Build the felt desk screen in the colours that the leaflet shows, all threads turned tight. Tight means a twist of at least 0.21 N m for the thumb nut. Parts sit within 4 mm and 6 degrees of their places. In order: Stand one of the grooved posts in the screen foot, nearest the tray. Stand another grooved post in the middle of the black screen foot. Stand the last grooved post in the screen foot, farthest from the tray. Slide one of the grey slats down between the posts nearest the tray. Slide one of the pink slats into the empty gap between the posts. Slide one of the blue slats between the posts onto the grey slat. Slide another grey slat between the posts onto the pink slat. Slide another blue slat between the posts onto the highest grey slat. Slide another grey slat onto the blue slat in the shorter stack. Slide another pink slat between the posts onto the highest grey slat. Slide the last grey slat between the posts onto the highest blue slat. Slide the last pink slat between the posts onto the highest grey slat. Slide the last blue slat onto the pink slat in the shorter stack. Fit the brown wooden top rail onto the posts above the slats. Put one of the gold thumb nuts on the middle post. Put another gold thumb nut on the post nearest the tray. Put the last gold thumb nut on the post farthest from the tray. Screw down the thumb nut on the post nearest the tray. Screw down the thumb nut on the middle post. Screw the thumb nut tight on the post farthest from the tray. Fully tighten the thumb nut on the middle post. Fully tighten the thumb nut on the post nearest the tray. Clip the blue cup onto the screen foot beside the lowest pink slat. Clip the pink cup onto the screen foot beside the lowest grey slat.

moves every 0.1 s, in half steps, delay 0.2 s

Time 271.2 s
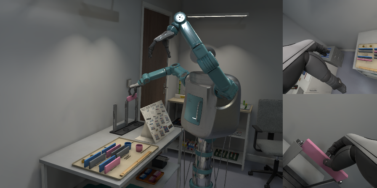C511 R482616832487598512410483539004t517539623i521559624m504557623e579549812 L527513601500600500594500535097t515512623i521394624m504394625e589519584

R502508503492500506500
R503508505491500504500
R503510505492500503500
R502516503495500503500
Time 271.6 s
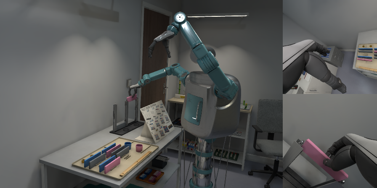C511 R482618832484598506410482540004t517539623i521559624m504557623e580549812 L527513601500600500594500535097t515512623i521394624m504394625e589519584

R502520503
R501514502
hold
hold
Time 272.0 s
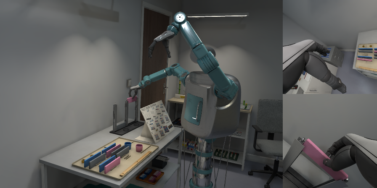C511 R483621833482598504410482540004t517539623i521559624m504557623e579550813 L527513601500600500594500535097t515512623i521394624m504394625e589519584

hold
R500514500
R500530500
R500554500
R500576500
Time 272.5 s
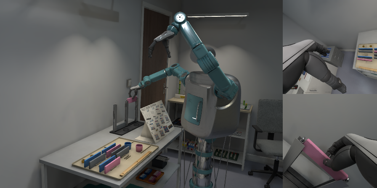C511 R483623833482598504410482541004t517539623i521559624m504557623e578551813 L527513601500600500594500535097t515512623i521394624m504394625e589519584

R500594500
R498602501
R500598500
R500588500
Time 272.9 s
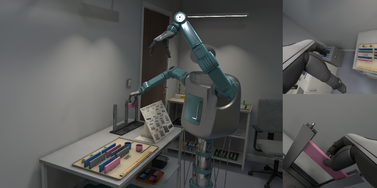C511 R483640833482598504410482540004t517539623i521559624m504557623e572559812 L527513601500600500594500535097t515512623i521394624m504394625e589519584

R500576500
R500564500
R501554502
R501550502
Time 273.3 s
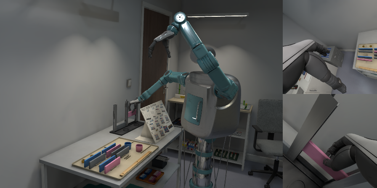C511 R482659833482598504410482540004t517539623i521559624m504557623e564567809 L527513601500600500594500535097t515512623i521394624m504394625e589519584

R500548500
R499546498
R499542498
R500534500
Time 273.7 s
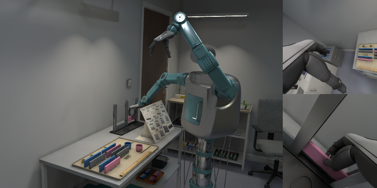C511 R482669833482598504410482540004t517539623i521559624m504557623e556572805 L527513601500600500594500535097t515512623i521394624m504394625e589519584

R501524502
hold
R501502502
hold
